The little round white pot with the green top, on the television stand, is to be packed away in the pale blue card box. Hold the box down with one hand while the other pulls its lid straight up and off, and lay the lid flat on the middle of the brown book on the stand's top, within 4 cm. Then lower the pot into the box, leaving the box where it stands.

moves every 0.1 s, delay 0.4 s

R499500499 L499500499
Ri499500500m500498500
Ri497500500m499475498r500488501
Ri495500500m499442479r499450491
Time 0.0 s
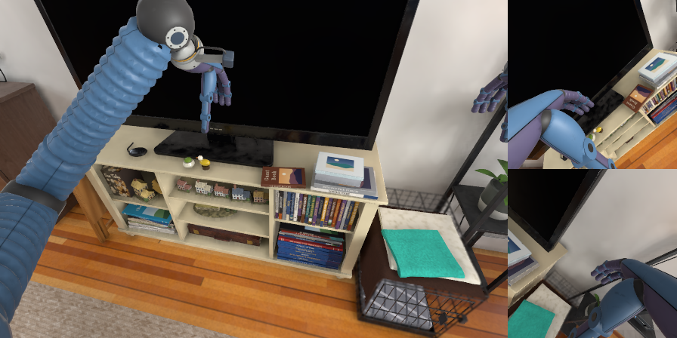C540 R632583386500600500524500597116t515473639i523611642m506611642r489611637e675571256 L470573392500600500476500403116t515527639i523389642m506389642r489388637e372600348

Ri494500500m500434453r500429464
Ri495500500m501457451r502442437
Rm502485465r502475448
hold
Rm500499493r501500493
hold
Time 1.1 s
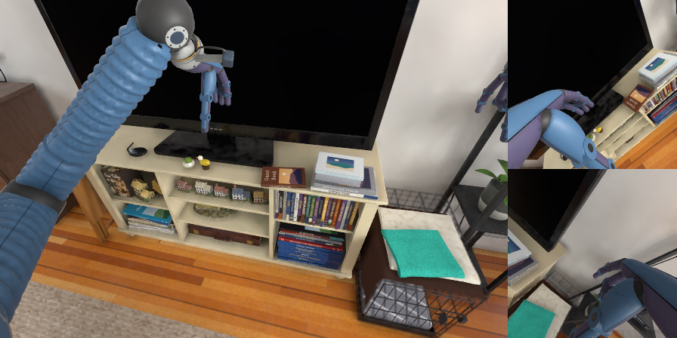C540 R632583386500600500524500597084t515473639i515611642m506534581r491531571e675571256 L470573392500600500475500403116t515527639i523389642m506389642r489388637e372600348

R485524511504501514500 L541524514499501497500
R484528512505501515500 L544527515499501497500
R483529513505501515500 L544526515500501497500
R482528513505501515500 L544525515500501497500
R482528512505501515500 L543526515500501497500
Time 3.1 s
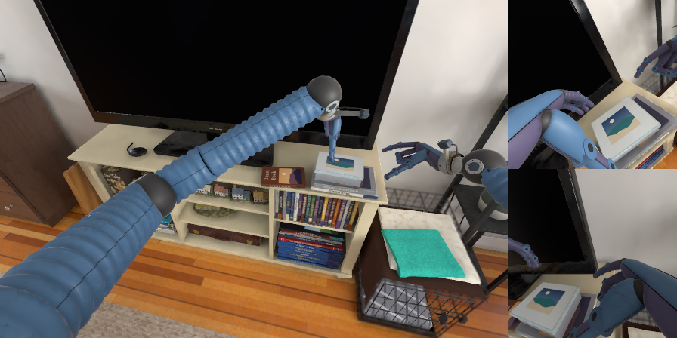C540 R596635413420554528532499595085t515473639i515611642m507534581r492531571e659617256 L556622421515599494469499405116t515527639i523389642m506389642r489388637e431612359

L502505500
hold
hold
hold
hold
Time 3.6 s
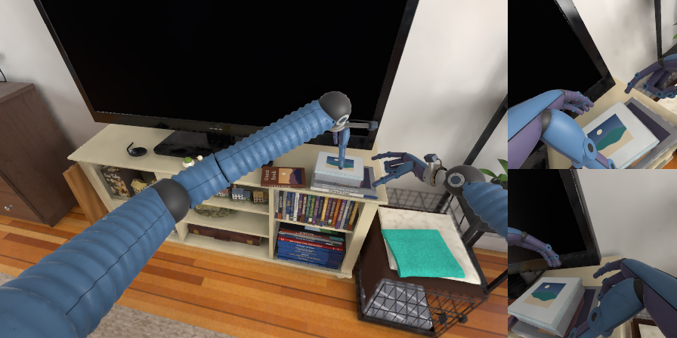C540 R591645415418550529533499594085t515473639i515611642m507534581r492531571e655623257 L564632424516598494469499405116t515527639i523389642m506389642r489388637e438614358

hold
R498500499 L498500499
hold
L498500499
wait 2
R492508502 L499508499
R484515504e492505510 L499516499
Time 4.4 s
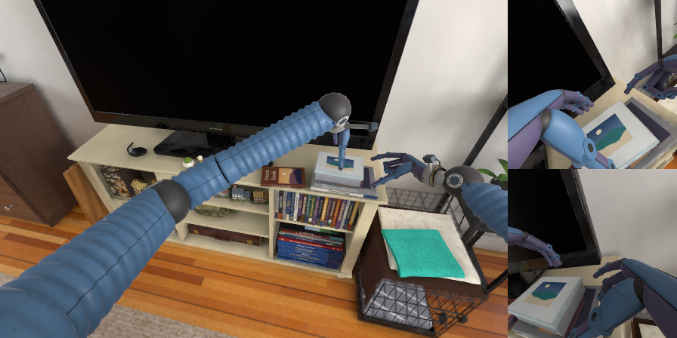C540 R591645415418550529533499594085t515473639i515611642m507534581r492531571e655623257 L564633424517598494469500405116t515527639i523389642m506389642r489388637e437615358

R480515505499500500500 L499520499
R482509506 L499517499
R483506505 L499514499
R485504504 L499511499
R491501502 L499506499
hold
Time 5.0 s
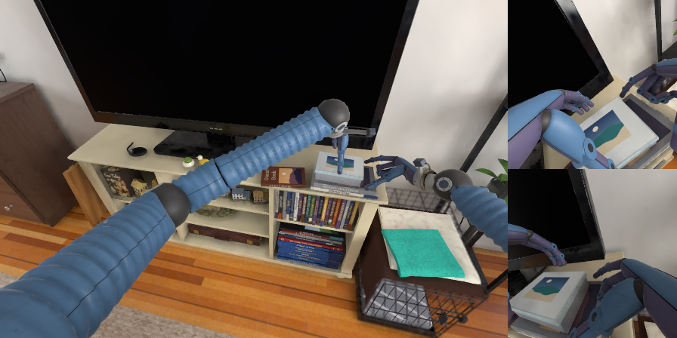C540 R586649417418550529533499594085t515473639i515611642m507534581r492531571e652625260 L564638424516598494469500405116t515527639i523389642m506389642r489388637e437617357

hold
Rt500502501i500498500 Lt500499501i500502500m500502500r500502500
Rt500505502i500495500 Lt500496502i500505500m500505500r500505500
Rt500508502i500492500 Lt500493502i500508500m500508500r500508500
Rt500509502i500491500 Lt500490502i500510500m500510500r500510500
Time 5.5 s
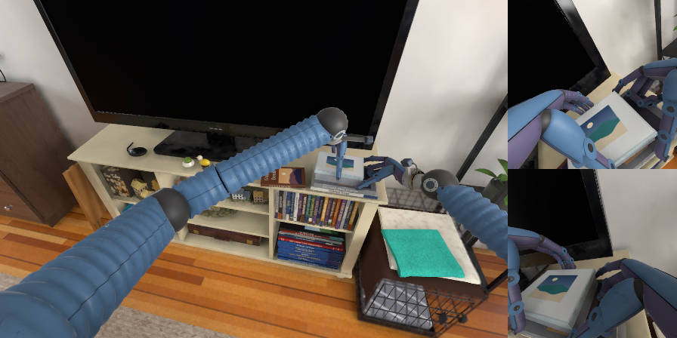C540 R580651419418550529533500594084t515473639i515611642m507534581r491531571e650627263 L564643424517598494469500405116t515527639i523389642m506389642r489389637e437619355

Ri500490500 Lt500489501i500510500m500510500r500510500
Ri500495500 Lt500487504i500501500m500499500r500501500
Rt500501500i500499500 Lt500482507i500501501m500499500r500501500
Rt500505501i500495500m500500498r500501498 L499501499501501500500t500480506i500504501m500501500
Rt500509502i501490501m500500496r500500496 Lt499484504i500508501m500505500
Rt500509502i501490501m500500496r500500496 L499501500r500503501
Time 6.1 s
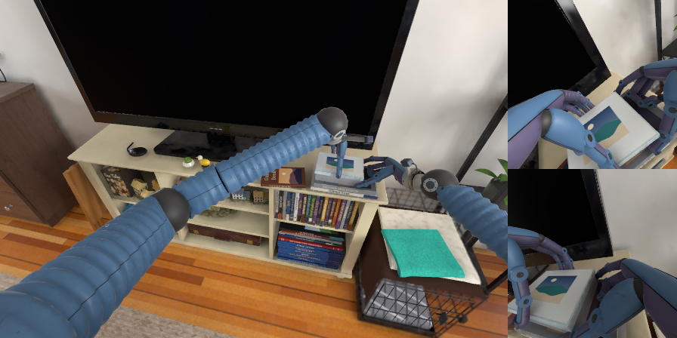C540 R580651419418550529533499594069t515483641i515599642m507534581r491531571e650627263 L564643424517598494469500405108t515522639i523399642m506399642r489399637e437619355

Rt500510502i501489501m500500496r500500496
Rm500500496r500501496
Rm500500496r500501496
Rm500500496r500501497
Rm500500496r500501497
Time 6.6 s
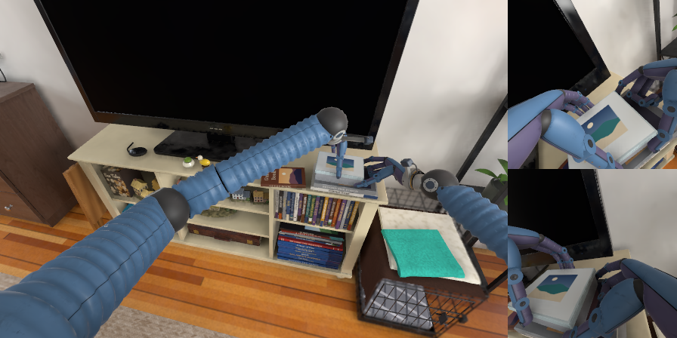C540 R580651419418550529533500594066t515485642i515598642m507534576r491531567e650627263 L564643424516599495468500405107t515518642i523396642m506396642r489396637e437619355

hold
R499501499m500501497r500501497 L499500499t499486503
R499502499 L499499499
Rm500501498r500502498 L499496500
R499502500 L499493500
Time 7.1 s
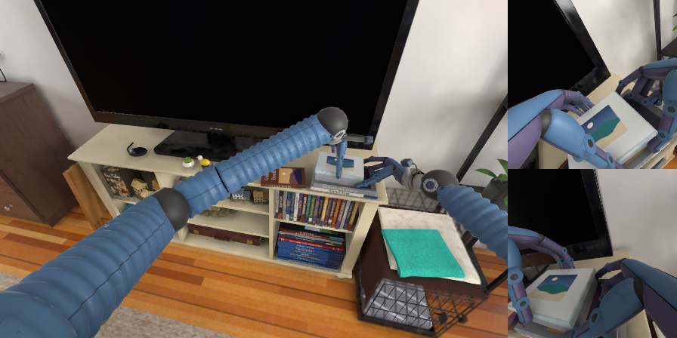C540 R580651419418550529533500594066t515485642i515598642m507535570r491533561e650627263 L564643424516599494468500405107t515518642i523396642m506396642r489396637e437619355

L500490499
L500488499
L499485500
L498485500e502490505
L499488499
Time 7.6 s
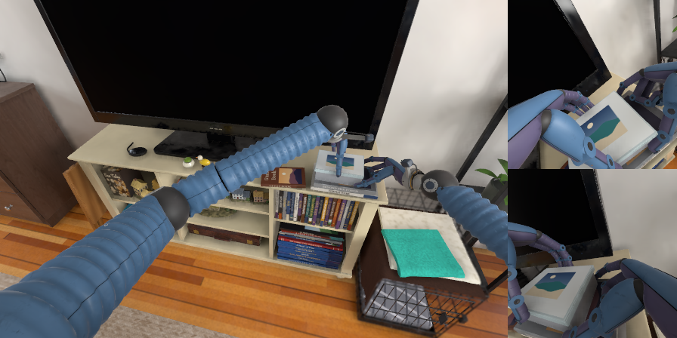C540 R580651419418550529533500594067t516485642i516597642m507536567r491536558e650627263 L564641424516599495468500405106t514517642i523396642m506396642r489396637e437619356

L499492499
L499496499
L499498500
hold
hold
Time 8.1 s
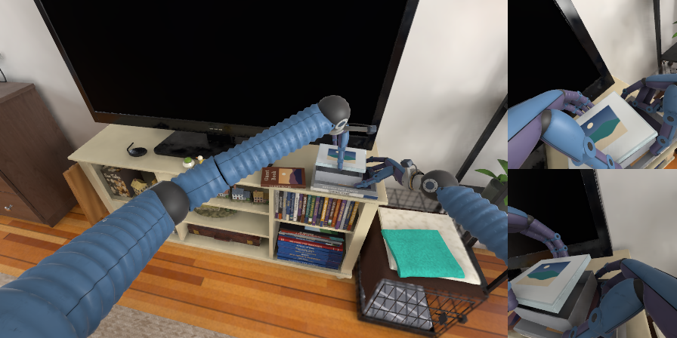C540 R580651419418550529533500594067t516485642i516597642m507536567r491536558e650627263 L564634424516599495468500405106t514517642i523396642m506396642r489396637e437615358

L487501501500497500500
L473502502500493500500
L462503504500491500500
L457504505500490500500e470504496
L451504505500489500500t501487504i499508502m500505501e466504496
Rt499507501i499493500m500501499 L448504505500488500500e464505494
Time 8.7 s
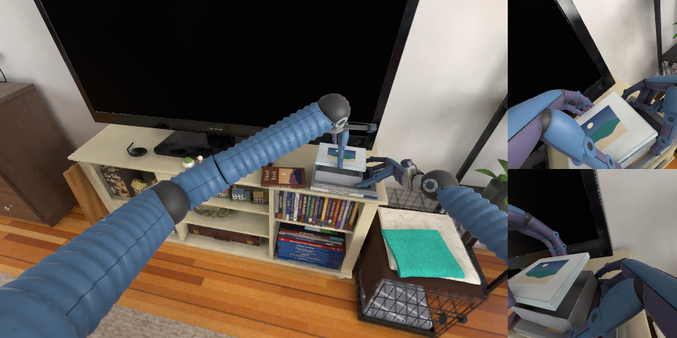C540 R580651419418550529533500594067t516485642i516597642m507536567r491536558e649627263 L562633424516599495470500405106t514517642i523396642m506396642r489396637e436615358

R498501499t500502500i500498500m500501500 L446507505499487500500e465506492
R499500499t500499500i500501500m500499500 L447507506499487500500e466505491
R499500499m500499501 L453516505500489500500e470507489
Rt500499500 L462526504500491500500e476510488
Rt500499500i500501500 L477530502500494500500
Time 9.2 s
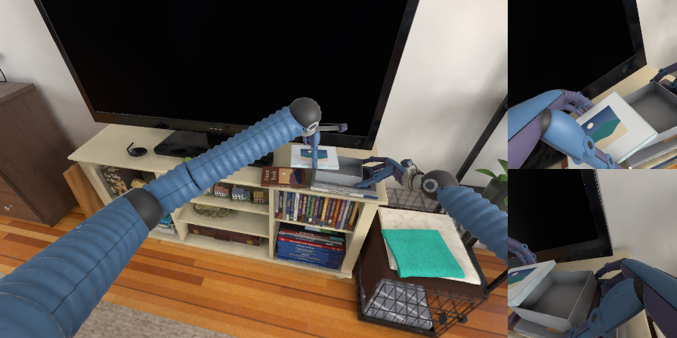C540 R580651419418550529533500594067t516485641i516597642m507536566r491536558e650627263 L539635427517598499489501401107t515518642i523396643m506396642r489396638e418619355

Rt500497500i500503500 L491532500
Rt500494499i500507500m500499504r500498503 L499528499
Rt500492498i500510500m500499507r500498506 L500521499
Rt499494498i499507500m500498509r500495508 L500516499
Rm500500508r500498511 L499513500t500490503i500506500m500503500r500502500
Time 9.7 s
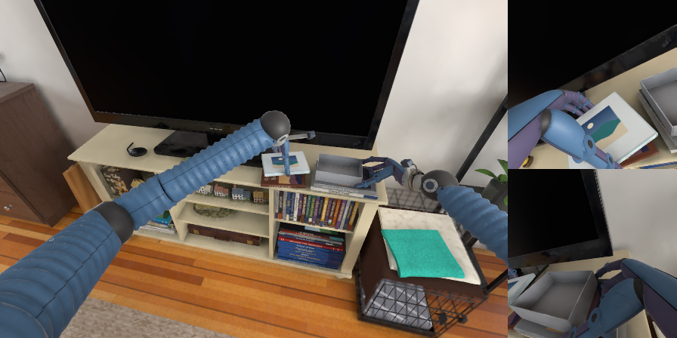C540 R580651419418550529533500594070t516482641i516600642m507536567r491536558e650627263 L517645430518598502508500400107t515518642i523396643m506396643r489396638e403624349

Rr500499510 L499507500t500497501i500502500m500501500r500501500
Rm500501503r500500508 Lt501500500i500499500m500499500r500499500
Rr500501505 L500501499t500499500
Rr500501504 Lt499500500i500499500m500499500r500499500
Rr500500502 Lt500501500i500499500m500499500r500499500
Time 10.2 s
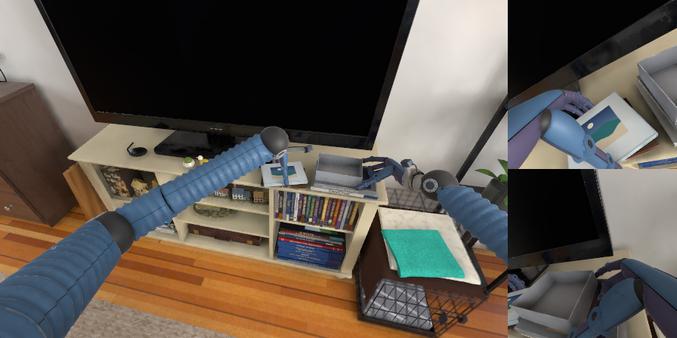C540 R580651419418550529533500594084t515473639i515611642m507534577r491530567e650627263 L517656430518598501508500400107t515518642i523396643m506396643r489396638e403629346

Rr500500502 Lt500502499i500497500m500497500r500497500
Lt500503499m500496500r500496500
Rr500501500 Lt500503499i500498500m500496500r500496500
Lt500504499i500498500r500497500
Rr501501499 Li500498500r500498500
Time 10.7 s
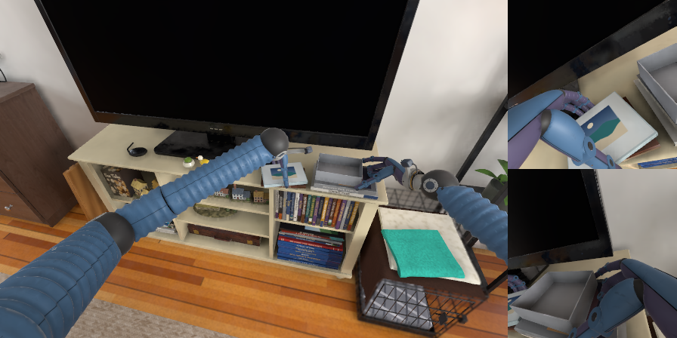C540 R581651419419550529533499594084t515473639i515611642m507535580r491530576e650627263 L517657430518598501508500400111t515520641i523394643m506394643r489394638e403629345

Rr501501498 Lt500502499
Rr500501497
Rr500501497 Lt501501500
R499502499500500500500r500501496
hold
R499501499r500500497
hold
Rr500499499
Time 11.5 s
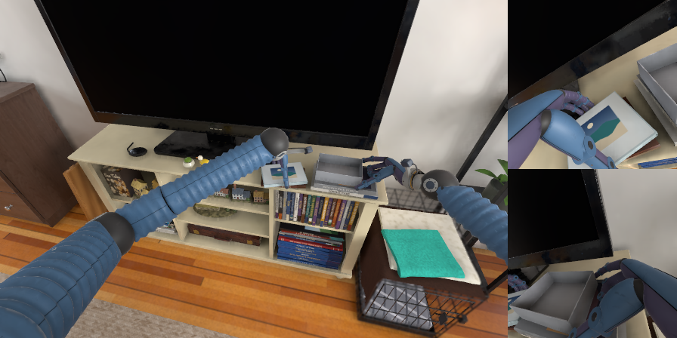C540 R581651419419550529533499594084t515473639i515611642m507535580r491532573e650627263 L517657430518598502508500400116t515526639i523390643m506389643r489389638e403629345

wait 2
R504499498r501499500 L499495500
R510497495r501499501 L499488500e501492506
R516494493 L497479500
R519490490r500500501 L492474501500501501500t500499501i500501500m500501500r500501500
R519483485r499500501 L479477503500502502500t500496502i500505500m500505500r500505500
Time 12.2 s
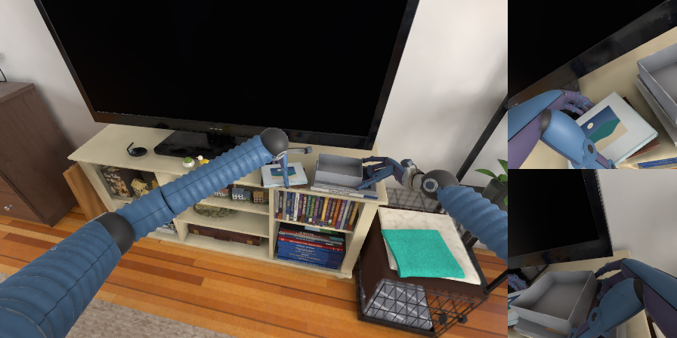C540 R581651419419550529533499594084t515473639i515611642m507535580r491532569e650627263 L517656430518598502508500400116t515527639i523390643m506389643r489389638e403629345

R517477481 L466480507500504502500t500493503i500508500m500508500r500508500
R516474480 L454485510500505502500t499491502i500509500m500510500r500510500e467484497
R515474480 L449488511500505502500t499490501i500510500m500510500r500510500e463483495
R513477482 L447490512500505503500t500491503i500510500m500510500r500510500e463484493
R511482484 L446491511499505503500t500489500i500510499m500510499r500510500e465485492
